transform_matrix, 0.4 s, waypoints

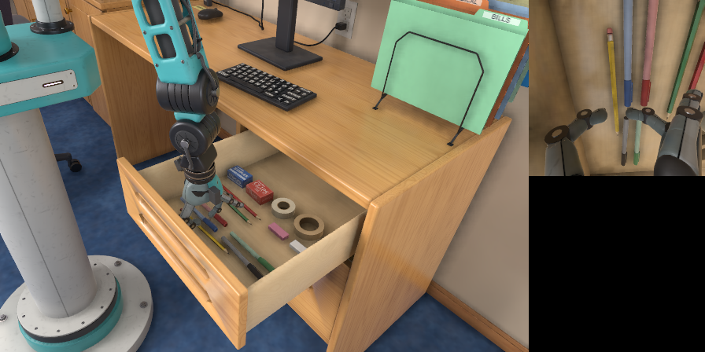R 395 264 35, 0 4 -100, -5 100 4, 21, tips 0 -19 108, 19 84 110, 0 17 109, -19 84 110. Camera 916 -52 621, -59 54 -61, 64 76 6
matrix: -0.999 -0.054 0.003 0.395 -0.054 0.998 0.039 0.264 -0.005 0.039 -0.999 0.035; gripper: 0.021; thumb: 0.000 -0.019 0.108; index: 0.019 0.084 0.110; middle: 0.000 0.017 0.109; ring: -0.019 0.084 0.110

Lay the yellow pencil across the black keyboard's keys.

matrix: -0.999 -0.049 0.002 0.420 -0.049 0.998 0.049 0.260 -0.005 0.049 -0.999 0.014; index: 0.019 0.086 0.108; middle: 0.000 0.018 0.109; ring: -0.019 0.086 0.108
